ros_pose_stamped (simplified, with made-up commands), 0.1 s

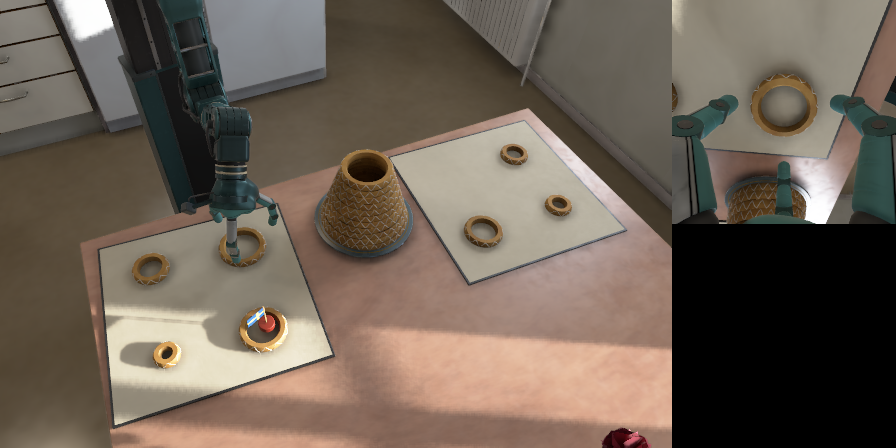R 448 -88 62, 0 1 -100, -79 61 0, 118, tips 0 -67 153, 59 34 153, -58 34 153. Base. Camera 1141 -309 948, -52 35 -78, 55 83 0
pose: {position: {x: 0.4475, y: -0.0881, z: 0.0622}, orientation: {x: -0.442, y: 0.897, z: 0.002, w: 0.002}}
gripper: {position: 0.1184}
thumb: {thumb_x: 0.0000, thumb_y: -0.0674, thumb_z: 0.1529}
index: {index_x: 0.0586, index_y: 0.0339, index_z: 0.1529}
middle: {middle_x: -0.0583, middle_y: 0.0337, middle_z: 0.1526}
base: {forward: 0.0000, left: 0.0000, turn_left: 0.000}

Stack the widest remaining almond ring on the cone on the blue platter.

pose: {position: {x: 0.4464, y: -0.0934, z: 0.0571}, orientation: {x: -0.436, y: 0.900, z: 0.003, w: 0.001}}
gripper: {position: 0.1188}
index: {index_x: 0.0594, index_y: 0.0338, index_z: 0.1527}
middle: {middle_x: -0.0587, middle_y: 0.0338, middle_z: 0.1525}
